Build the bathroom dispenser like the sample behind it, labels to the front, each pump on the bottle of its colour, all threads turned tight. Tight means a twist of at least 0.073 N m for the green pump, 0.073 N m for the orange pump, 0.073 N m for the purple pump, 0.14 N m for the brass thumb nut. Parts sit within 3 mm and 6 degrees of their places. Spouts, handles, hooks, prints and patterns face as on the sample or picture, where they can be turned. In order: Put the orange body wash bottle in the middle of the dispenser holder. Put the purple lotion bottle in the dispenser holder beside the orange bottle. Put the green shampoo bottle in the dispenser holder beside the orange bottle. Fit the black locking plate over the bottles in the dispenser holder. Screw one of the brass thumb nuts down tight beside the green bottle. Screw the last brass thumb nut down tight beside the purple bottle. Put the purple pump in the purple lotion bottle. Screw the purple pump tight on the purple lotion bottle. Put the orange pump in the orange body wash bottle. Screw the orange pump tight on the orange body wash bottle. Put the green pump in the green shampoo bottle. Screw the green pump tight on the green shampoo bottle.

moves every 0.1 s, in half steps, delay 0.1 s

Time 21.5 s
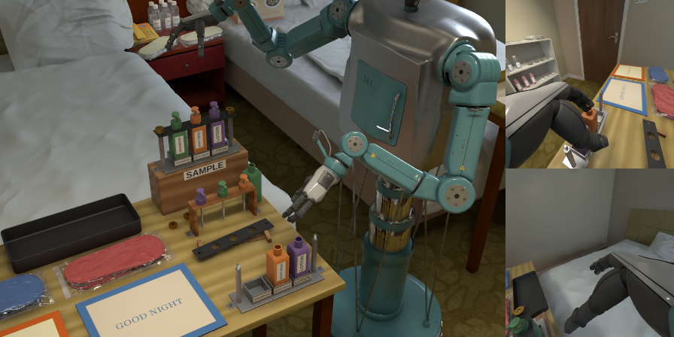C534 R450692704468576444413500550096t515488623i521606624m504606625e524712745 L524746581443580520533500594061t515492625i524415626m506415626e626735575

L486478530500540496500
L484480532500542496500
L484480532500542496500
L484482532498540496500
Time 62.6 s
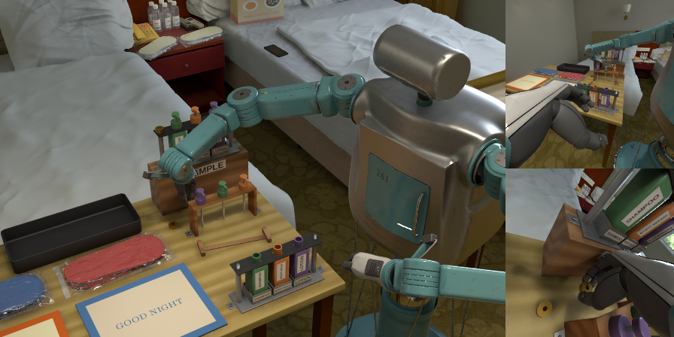C534 R451775633500600500517500599017t515532624i524563625m506565625e496714658 L565737509523577560593501462058t515490624i524417625m507417625e646709469

R505406489500462500500e497438529
R508408485500462500500e499430522
R513412476500462500500e500430514
R519420461500462500500e501440506
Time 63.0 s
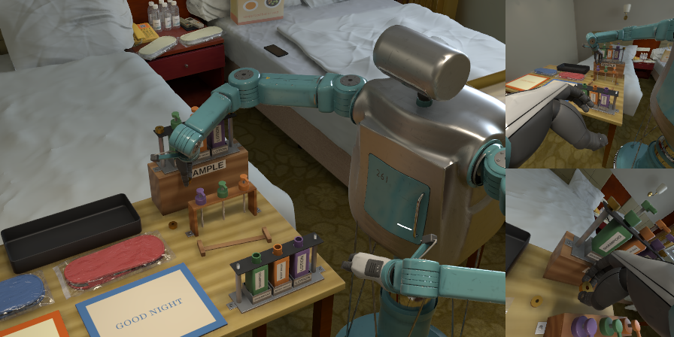C534 R453756629499600499489501599017t515532624i524563625m506565625e496700664 L565737509523577560593501462058t515490624i524417625m507417625e646709469

R526432446500462498500e499444492
R530450432500462498500e495452476
R535468423500462500500t501515495i499493498m500493497e494454466
R538488417502462500500t501512497i499494499m500494498e492454455
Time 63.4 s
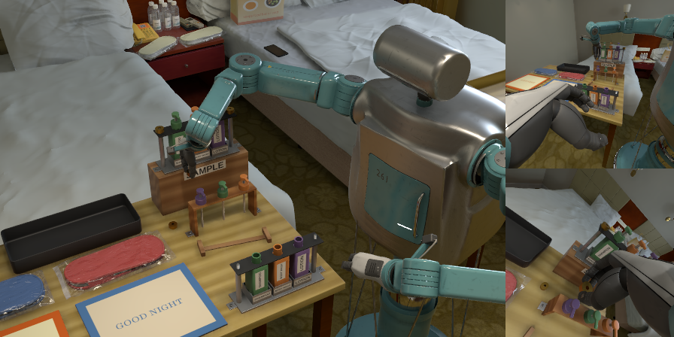C534 R458746618500600499465501594017t515532624i524563625m506565625e495692662 L565737509523577560593501462058t515490624i524417625m507417625e646709469

R540498415500462500500e494458450 Le502494500
R540504417500462500500e494476450
R540506417500462500500e494488448
R538510415500462498500e494498448
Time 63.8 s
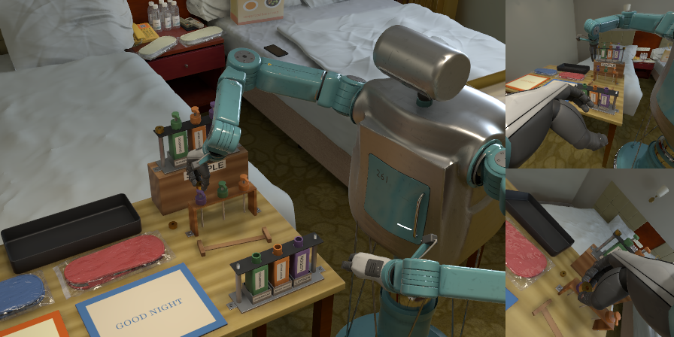C534 R466745601499600500441500581018t515531624i524563625m506565625e494684652 L565737509523577560593501462058t515490624i524417625m507417625e646708468

R538510413498462498500t501511497i499495498m500495498e495498446
R540508415498462500500t501510497e499494442
R540508417500460500500e501494441
R540508415500460500500e503496441
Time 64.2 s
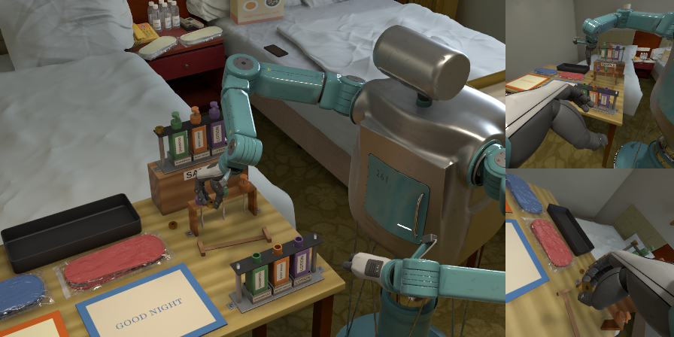C534 R474747583500600500421500561018t515531624i524563625m506565625e493684640 L565737509524577560593501462058t515490624i524417625m507417625e646708468

R538510415500462500500e505502439
R538508415498462500500t501512496i499494499m500494498e507500443
R540510417498462498500t501513496i499493499m500493498e509504442
R540512417500462498500t501514495i499492498e511506442
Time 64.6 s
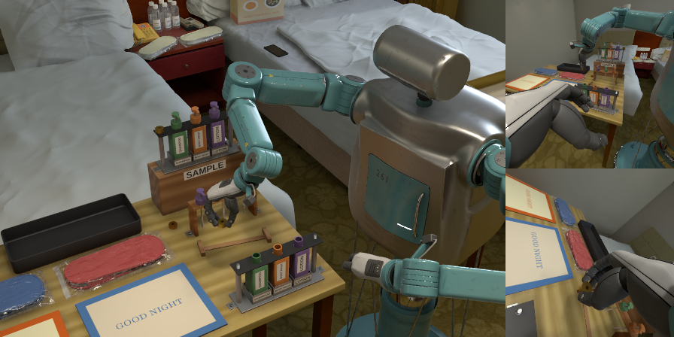C534 R483749563500600500406500534018t515531624i524563625m506565625e494683624 L565737509524577560593501462058t515490624i524417625m507417625e646708468

R536516419500462500500t501514496e513504444
R533526427498464500500t501513496
R527530442498470500500t502514496m500492497
R518532464500478500500t502516495
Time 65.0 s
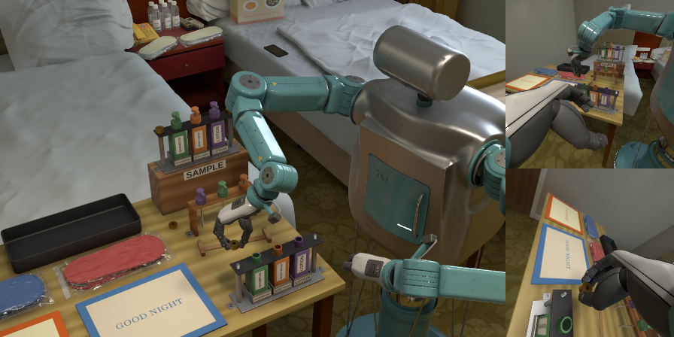C534 R489753549500600500401500511017t514531624i524562625m506565625e496685615 L565737509524577560593501462058t515490624i524417625m507417625e646708468

R508526483500486500500t502514496i498494498e498524496
R502516496t502511497i499495498m499494497
R500506502498498500500m499494498
hold
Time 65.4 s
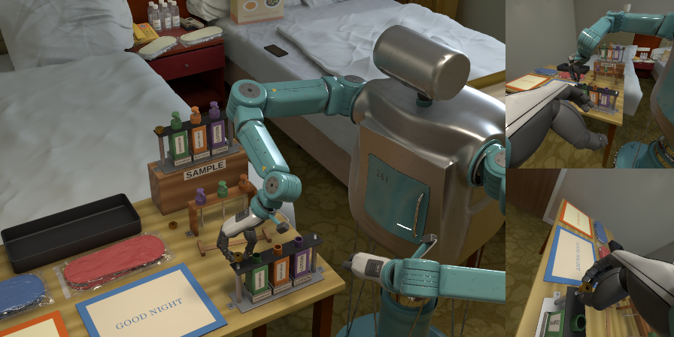C534 R491758546500600500400500503018t515531624i524563625m506565625e497689612 L565737509523577560593501462058t515490624i524417625m507417625e646708468

R500500500t502512497
Rt502513496i498494498m500493497
hold
hold
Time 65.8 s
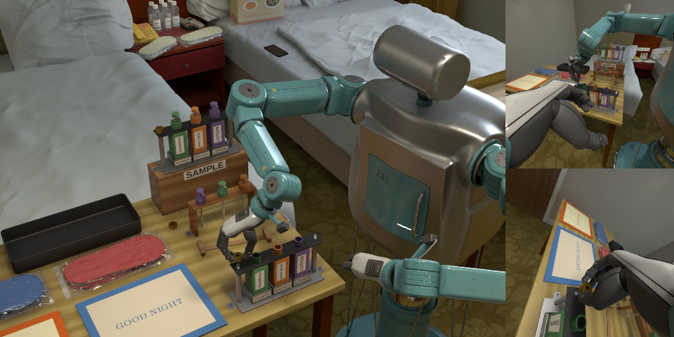C534 R491758546500600500400500503018t515531624i524563625m506565625e496689613 L565737509523577560593501462058t515490624i524417625m507417625e646708468

R500508500
R500516498
R500520498502502500500
R500518500
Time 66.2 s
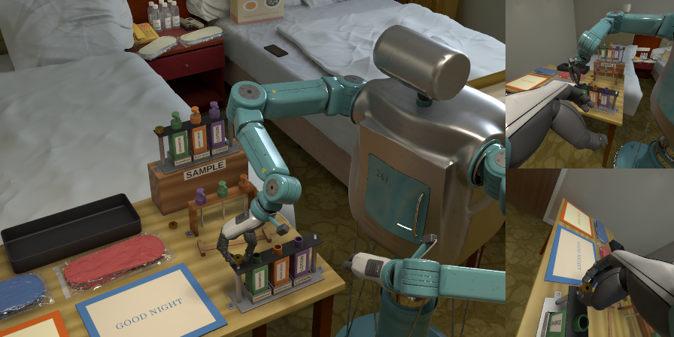C534 R491761545500600500400500503018t515531624i523563625m506564625e497691612 L565737509523577560593501462058t515490624i524417625m507417625e646708468

R500516500
R498514500
R500508500
R500504500
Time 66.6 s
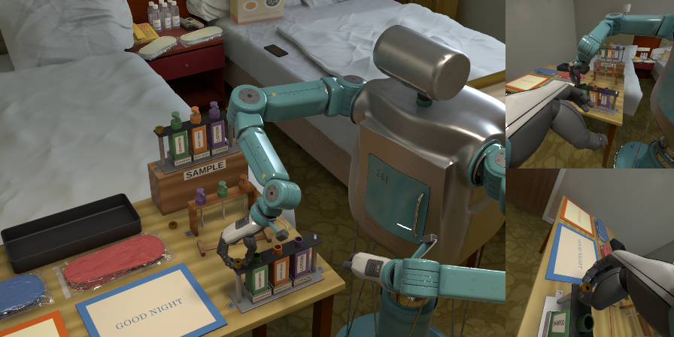C534 R491763545500600500400500504017t515531624i523563625m506564625e497692611 L565737509523577560593501462058t515490624i524417625m507417625e646708468

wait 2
Rt501515495i499492498m500492497
Rt501516495
Rt501518494i499491498m500491497
Rt501519493i499491497
hold
Rt501510497i499495498m500495498
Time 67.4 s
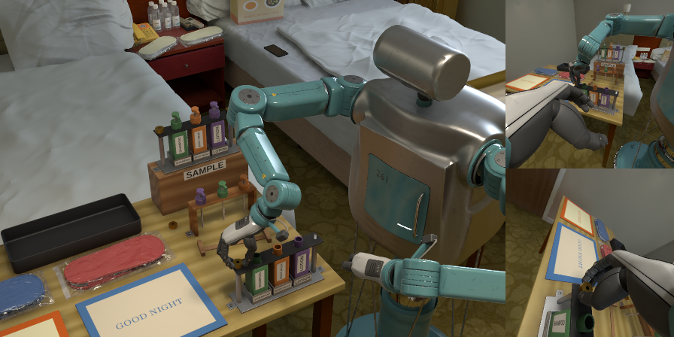C534 R491763545500600500400500504017t515532624i524562625m506565625e497692611 L565737509523577560593501462058t515490624i524417625m507417625e646708468

R498502500t501500500i499500500m500499500
R494500501500500502500t500499500i500501500m500501500
R488500503t500499500i500502500m500502500
R481500496t500499500i500503500m500503500
R475500481500498500500t500499500i500504501m500503500
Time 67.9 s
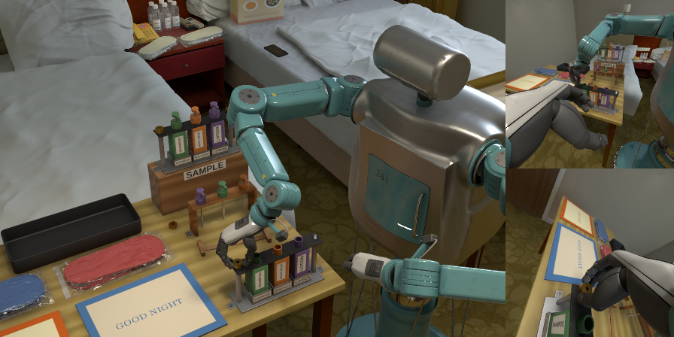C534 R490763546500600500400499503023t515527624i524564625m507566625e497693612 L565737509523577560593501462058t515490624i524417625m507417625e646708468

R469500476t500498499i500506500m500504500
R462500485
R460500505i500503500e495496513
R467500524e491492525
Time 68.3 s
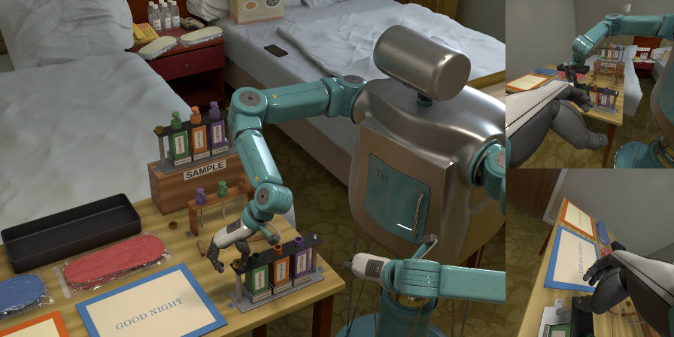C534 R484763542500600501400500503035t516520625i524569625m507570625e497693610 L565737509523577560593501462058t515490624i524417625m507417625e646708468

R482500536t497503499
R503502544t492503500
R524502535t491499500
R538504517t492494501
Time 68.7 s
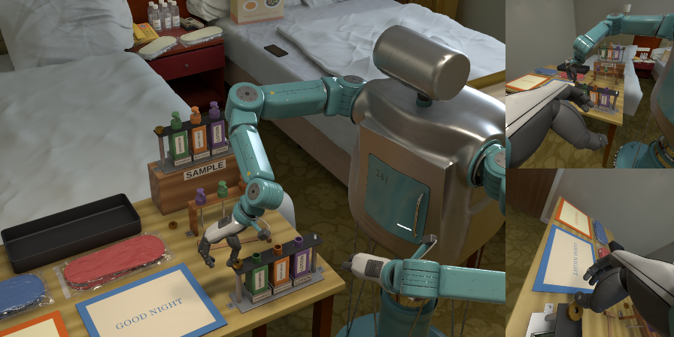C534 R480763548499600500400499503027t519529623i524571625m507571625e495692616 L565737509523577560593501462058t515490624i524417625m507417625e646708468

R540502495t496492501
R533502476t499492502
R516500466
R495500460t503498501
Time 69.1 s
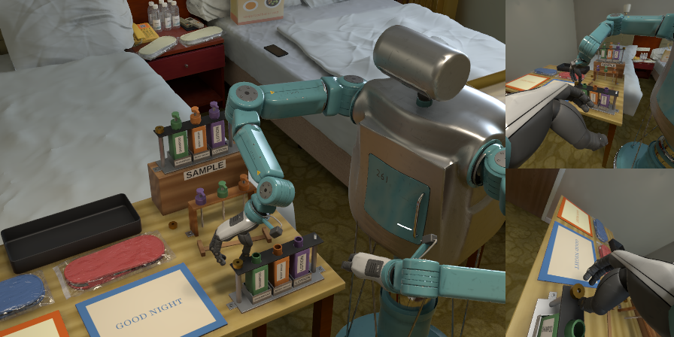C534 R488764547499600500400499502035t510521624i524571625m507571625e496693613 L565737509523577560593501462058t515490624i524417625m507417625e646708468

R476500471t504501500
R464500486e502496498
R463500507t503505499
R467500524t501507499
